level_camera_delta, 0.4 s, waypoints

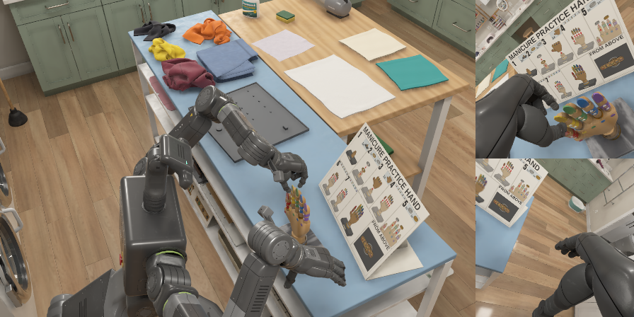R 121 974 632, 0 100 0, 97 0 24, 96, tips 15 -12 123, 21 106 124, 4 106 125, -13 107 122, -28 104 102. L 112 1042 993, 6 100 3, -91 7 -40, 12, tips 15 -28 124, 15 -66 126, 6 -43 74, -10 -40 66, -21 -39 60. Base. Camera 1296, -4 68 73, 100 5 0

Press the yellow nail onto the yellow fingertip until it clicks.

R500500500t500500500 L500506500500500500500t500500500i500499500m500500500r500500500l501500499 B500500500
